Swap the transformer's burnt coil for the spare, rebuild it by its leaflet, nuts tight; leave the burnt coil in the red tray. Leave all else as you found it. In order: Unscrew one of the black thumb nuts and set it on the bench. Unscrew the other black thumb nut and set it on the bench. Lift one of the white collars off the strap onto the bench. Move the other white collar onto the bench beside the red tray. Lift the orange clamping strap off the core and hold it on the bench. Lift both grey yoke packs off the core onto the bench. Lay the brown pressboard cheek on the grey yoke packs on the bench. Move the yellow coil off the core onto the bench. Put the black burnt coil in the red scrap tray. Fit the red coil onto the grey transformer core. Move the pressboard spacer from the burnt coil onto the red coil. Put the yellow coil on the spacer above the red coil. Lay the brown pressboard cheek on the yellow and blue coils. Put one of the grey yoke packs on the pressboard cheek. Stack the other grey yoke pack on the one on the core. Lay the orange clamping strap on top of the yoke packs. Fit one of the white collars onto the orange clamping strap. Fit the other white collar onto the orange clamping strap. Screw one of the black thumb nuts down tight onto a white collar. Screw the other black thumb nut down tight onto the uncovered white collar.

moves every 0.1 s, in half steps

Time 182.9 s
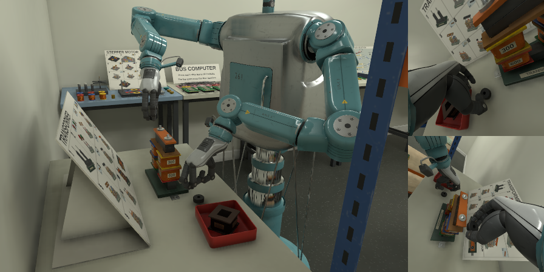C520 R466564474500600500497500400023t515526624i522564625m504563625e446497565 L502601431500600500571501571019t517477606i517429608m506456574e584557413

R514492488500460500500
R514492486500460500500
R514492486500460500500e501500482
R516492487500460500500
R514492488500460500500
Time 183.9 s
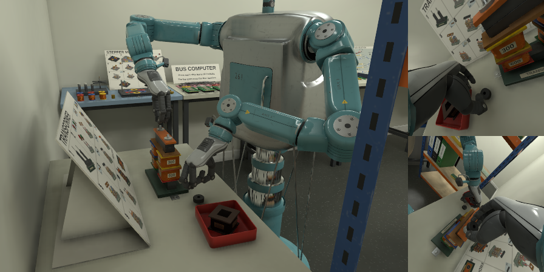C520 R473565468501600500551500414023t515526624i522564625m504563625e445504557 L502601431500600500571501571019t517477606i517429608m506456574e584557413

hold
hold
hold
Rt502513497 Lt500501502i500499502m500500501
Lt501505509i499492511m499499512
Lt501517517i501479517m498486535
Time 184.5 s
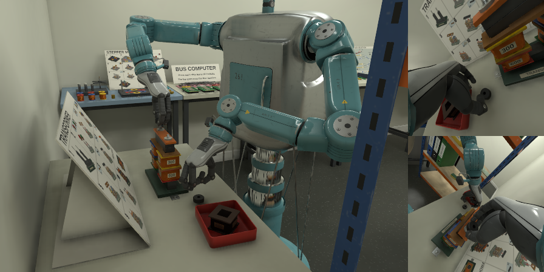C520 R473566468500600500551500414023t516526624i522564625m504563625e445504557 L502601431500600500571501571024t517480612i516424615m506457582e584557413

Lt501528515i502472513m498463546
Lt499529508i504478506m499443537
Lt499518501i504489501m500456517
Lt498509499i503494499m500473502
R500500500500498500500 Lm500487499
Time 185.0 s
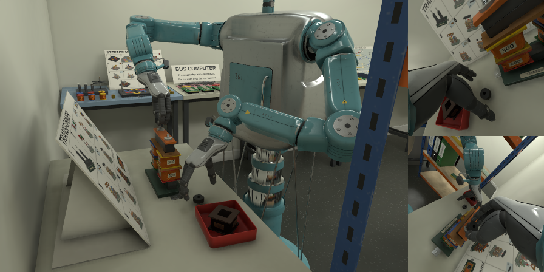C520 R473566468500600500551500414023t516526624i522564625m504563625e445504557 L502601431500600500571501571096t516511623i521396625m504400625e584557413

hold
hold
R500504498500500502500 L500502500t500496501i500504500m500507500
R501506496501500504500 Lt500491501i500510500m500513500
R501510496 L500504500t500487501i500510500m500513500
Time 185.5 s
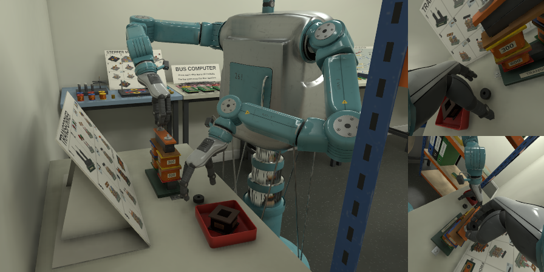C520 R473566468499600500552501415023t516526624i522564625m504563625e446505556 L502601431500600500571501571087t516506624i521404627m504403625e584558413

R500510498502506502500e501490496 Lt499487500i500507499m500512500
R498508500502528500500e504462499 L500502500t499488500i500508499m500512500
R500504500500552500500 L500502500t500488500i500512500m500512500
R500500500500564500500e512434496 Lt500487500i500512500m500512500
R500500502500566500500 Lt500489500i500511500m500505500
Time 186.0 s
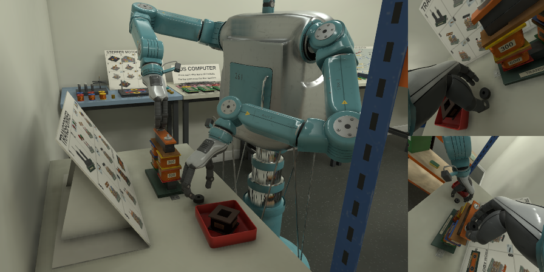C520 R473568468499600502518502402022t516526624i522564625m504563625e447495555 L502602431500600500571501571051t515486625i521419625m504421625e584558413

R500500502500566500500 L500502500t500497500i500505500m500505500
R500500502500570500500 Lt500498500i500504500
R500500500500582500500 L500502500i500501500m500501500
R500500500500594500500e510506452 L500502500t500501500
R500500500500598500500 L500504500t500499500i500501500m500501500
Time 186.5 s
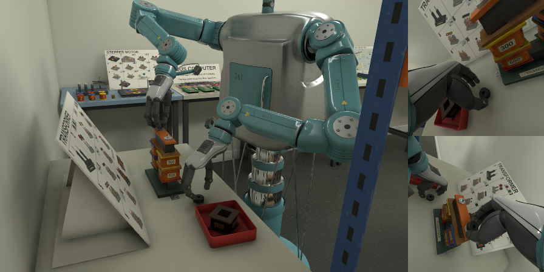C520 R472568468500600502449502414022t516526624i522564625m504563626e449493549 L502602431500600500571501571045t515484625i521424625m504424625e584558413

R500500500500598500500 Lt500494499i500505499m500503499
R500500500500598500500e530504422 L500504500t500499500i500501500m499500500
R500500500500598500500 Lt500499500i500499500m500500501
R500500500500598502500 L500502500m500499501
R500500500502598500500e539518429 L500502500
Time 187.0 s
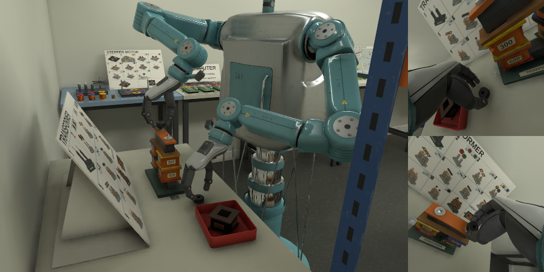C520 R472568468501600500401501484022t515526624i522563625m504563626e456496530 L502603431500600500571501571042t515481624i521425625m504424626e584558413

R500500500502598500500 L500504500
R502500500502588500500t501508498i499495499m500497499
R502500502502552500500t501502500i500499500m500499500
Rt501499500i500501500m500501500
Rt501499500i500501500m500501500
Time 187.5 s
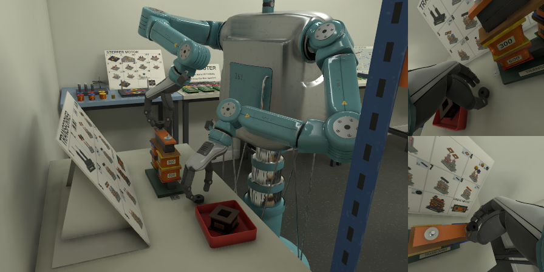C520 R472568468501600500405501532026t515524624i522565625m504565626e462500520 L502604431500600500571501571042t515481624i521425625m504424626e585558413

Rt501498500i500502500m500502500
Rt500498500i500503500m500502500
Rt500494500i500508500m500510499
Rt500494500i500509500m500510499
Rt500496500
Rm500503500
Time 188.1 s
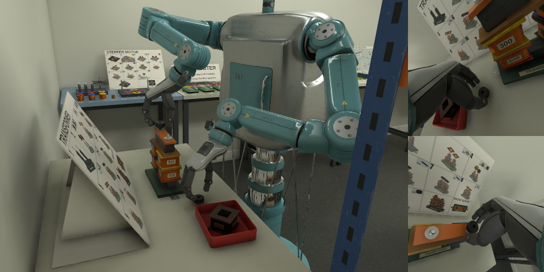C520 R472568468501600501405501532043t515518624i522575626m504575625e462500520 L502604431500600500571501571042t515481624i521425625m504424626e585558413

hold
hold
Ri499500500
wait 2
R492500501498496500500 L500512502
R482500503498492500500 L501524504t500497500i500502500m500503500
R472500492500490500500 L501526504t500495500i500504500m500506500
R469500481500488500500 L498518500t500495500i500504500
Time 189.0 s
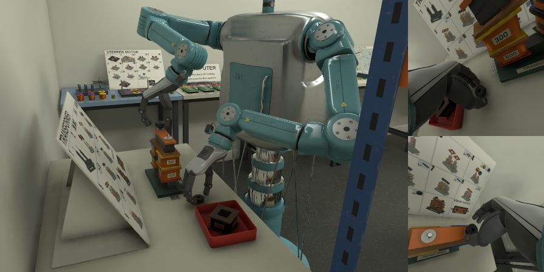C520 R469568468502600500404501527045t515516624i521575626m504575625e461499522 L502607431500600500571500571037t515479624i521426625m504427626e585560414

R461500486500488500500 L498510498t500495500i500504500m500506500
R458502501500490500500t501506500 Lt500496500i500504500m500506500
R461500522500490500500t500508500 Lt500496500i500504500m500506500
R475500536500488500500t497509499e477488536 Lt500496500i500504500m500506500
R500500540500488502500t493508499e484484529 Lt500501500i500504500m500501499
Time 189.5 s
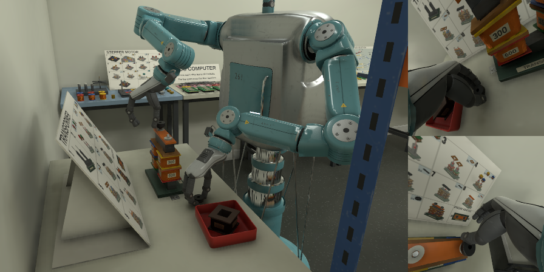C520 R461568468502600500402501518041t523520625i521575626m504575625e457498528 L502609431500600500571500571025t515474625i521432625m504435626e585560415

R527502532500488500500t490503499 Lt500501500i500504500m500500499
R543502513502486500500t491498500 Li500505500
R544502495502486500500t494493501 L502496500t500494499i500501500m500502500
R536502474500488500500t498490501 L502476500t501489498i500503499m500504499
R522502462500488498500t501489502 L502454498500502500500i500502499e494480485
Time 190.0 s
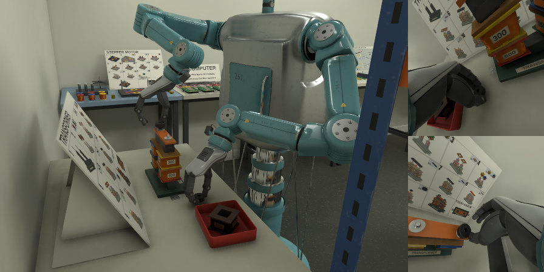C520 R468568471501600501400501507036t507524623i521575626m504575625e457497528 L502607431500600500571501571024t515474625i521435626m504436625e585560414

R501500457500488498500t506491501 L498442490500512500500t501492498
R481500460500488500500t509495501 L499438480500524498500t500492498i500505499
R468500475498490500500t510501501 L498438476502534500500t500491498i500506498m500504499
R458500493498490500500t508506501 L498438474502538500500
R462500514500490500500t505509500 L498438474500538500500
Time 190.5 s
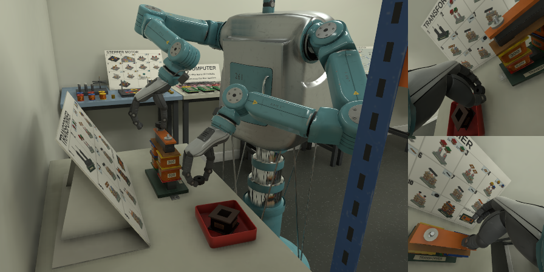C520 R464568463502600501400502496052t518508625i521575626m504575625e458498527 L502591427500600500585500553023t515473624i522435625m504436625e588549407

R471502531500488502500t500512499 L498440474500538500500i499505499
R496502539500488502500t495511499e481490535 L498440474500538500500
R519504540502488500500t490508499e490486524 L500440474500538500500
R538504524502486500500t490500500 L500438474500536500500t501490497i500506498m501505498
R545504503500486500500t490492501 L501438471500536500500
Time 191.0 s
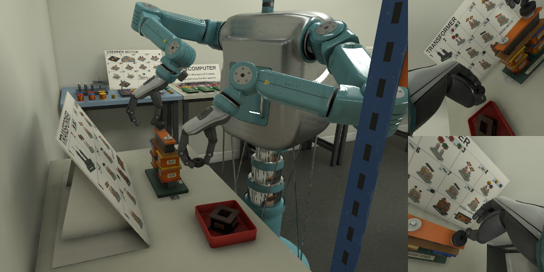C520 R463568471501600501401501487029t518532622i521575626m504575625e454495534 L501575420500600500598500522023t515473624i521435625m504436626e593537401

R544504481500486498500t494487502 L499440472500538500500
R533502464500488498500t499484503 L499442470500538500500t501491498i499505499m500504499
R513502455500488500500t505486503 L499442472500538500500t501489498
R491500455500488500500t510492502 L501442471500538500500t501488497i499506498m500505498
R471500468500490500500t510499501 L499442472500538500500t501487497i500508498
